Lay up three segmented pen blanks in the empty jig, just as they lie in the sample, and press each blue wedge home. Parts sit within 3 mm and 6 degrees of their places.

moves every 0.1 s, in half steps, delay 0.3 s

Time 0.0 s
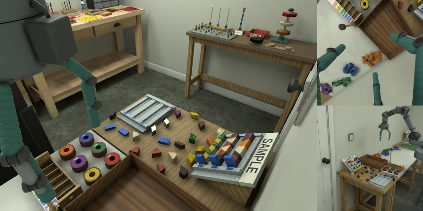C536 R460551295500600500567500575128e419461335

hold
B500502500
B500509500
B500518500
B500526500
B499534501
B499542501
B500549500
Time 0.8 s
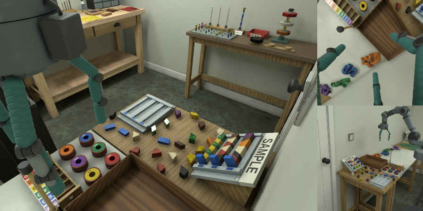C536 R463551299500600500567500574128e422461338

B500554500
B500559501
B499563501
B499566500
B500568500
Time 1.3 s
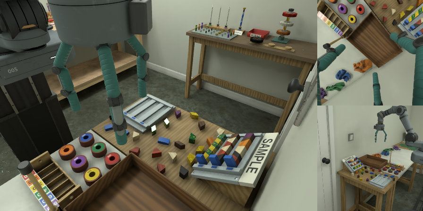C536 R480551319500600500567500575128e437461356

B500569501
B500570501
B500568501
B499565501
B499561500
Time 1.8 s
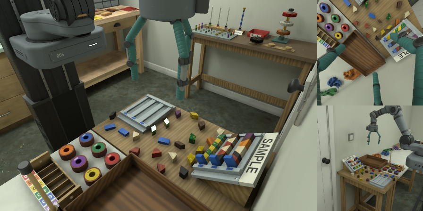C536 R505551347500600500566500575128e461461384

B500557500
B500552501
B500545501
B500538500
B500530500
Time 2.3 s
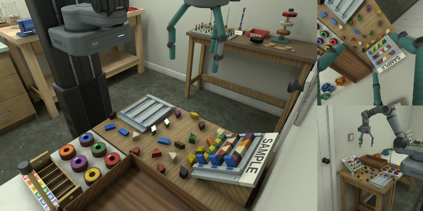C536 R525551372500600500566500575128e484461411

B500522500
B500514500
hold
hold
hold
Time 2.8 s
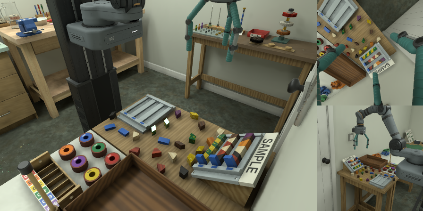C536 R539551387500600500566500575128e497461426

hold
hold
hold
hold
hold
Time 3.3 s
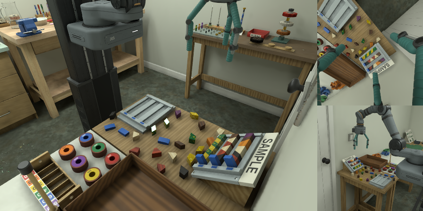C536 R539551387500600500566500575128e498461427

hold
hold
hold
R500506500e500506500
R500518500e500518500
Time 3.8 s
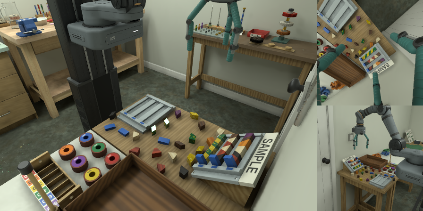C536 R539551387500600500566500575128e498461427

R500532500e500532500
R500542500e500540500
R500552500e501544498
R500550500e501544498
R500546500e500542500
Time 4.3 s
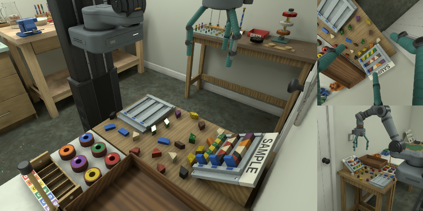C536 R539556387500600500566500575128e498465427

R500540500e500540500
R500540500e500540500
R500538500e500540500
R500538500e499540502
R500540500e500540500
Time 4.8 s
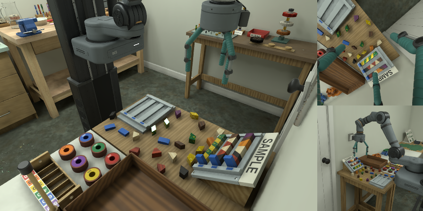C536 R539569387500600500566500575128e499477427

R500538500e500540500
R500540500e500542500
R500540500e500542500
R500540500e500540500
R500534500e499540502
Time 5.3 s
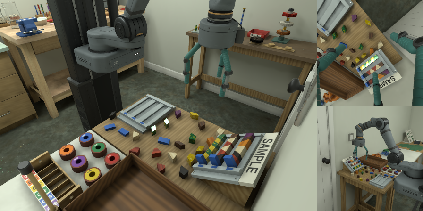C536 R539580387500600500566500575128e499488427

R500522500e499532502
Re499516502
hold
hold
hold
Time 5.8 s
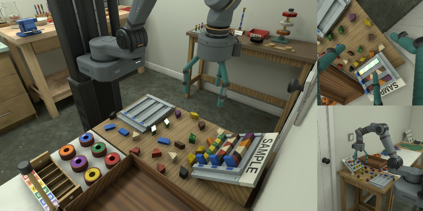C536 R539589387500600500566500575128e498499427

hold
R498504496500480500460
R494510494500458500460
R490518489500436500460
R489524484500418500460
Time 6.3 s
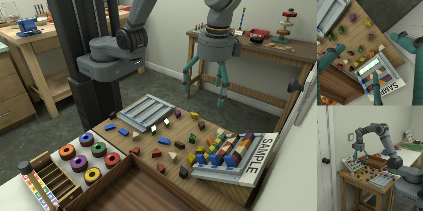C536 R539588387500600500565500576128e498499427

R487530483502410501460
R489532484500408500460
R488534486501408498460
R488536486501410498460
R486538485500408500460
